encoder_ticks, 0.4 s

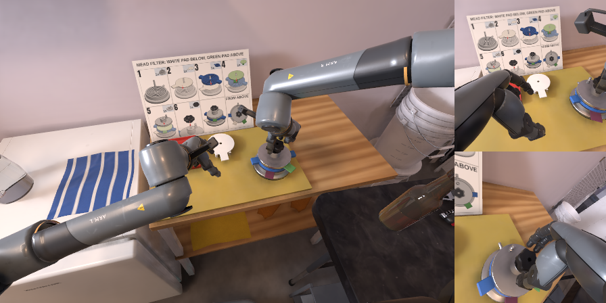R joints 100 58 -113 99 -112 71 -63, 566 -206 125, 0 1 -100, 66 -75 -1, 56, tips 17 10 124, 27 83 125, 6 82 124, -13 41 59. L joints 29 45 -56 131 14 -76 105, 489 5 154, 7 -50 -86, -96 -26 8, 42, tips 17 -6 124, 27 -86 125, 6 -44 75, -13 -40 66. Torso joints 727. Base. Head -5 50. Camera 127 -6 628, 64 -6 -77, -9 -100 0
3184,2709,765,3172,772,2852,1331,56,17,10,124,27,83,125,6,82,124,-13,41,59,2383,2559,1406,3543,2208,1178,3243,42,17,-6,124,27,-86,125,6,-44,75,-13,-40,66,727,0,0,2048,1991,2617

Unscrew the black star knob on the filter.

3108,2560,830,2895,1011,3118,1656,58,17,9,124,27,84,125,6,84,124,-13,40,66,2382,2559,1406,3543,2208,1179,3242,42,17,-6,124,27,-86,124,6,-44,75,-13,-40,66,727,0,0,2048,1991,2616
